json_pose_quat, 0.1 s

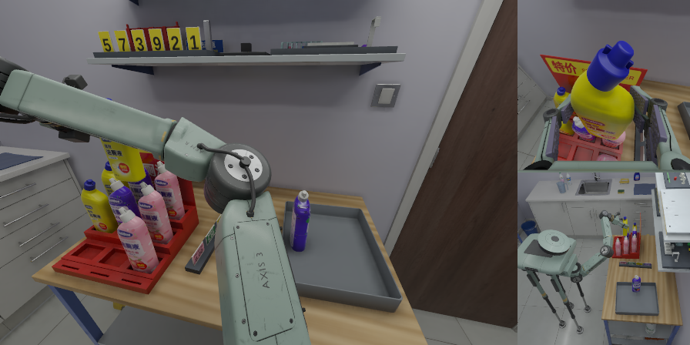R 568 562 410, 78 31 -54, 37 -93 0, 81. Base. Camera 241 34 556, 83 33 -46, 37 -93 0
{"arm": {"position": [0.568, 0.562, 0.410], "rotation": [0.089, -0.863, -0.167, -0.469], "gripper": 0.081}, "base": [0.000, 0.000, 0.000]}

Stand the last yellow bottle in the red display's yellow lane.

{"arm": {"position": [0.528, 0.602, 0.396], "rotation": [0.094, -0.861, -0.175, -0.468], "gripper": 0.066}}
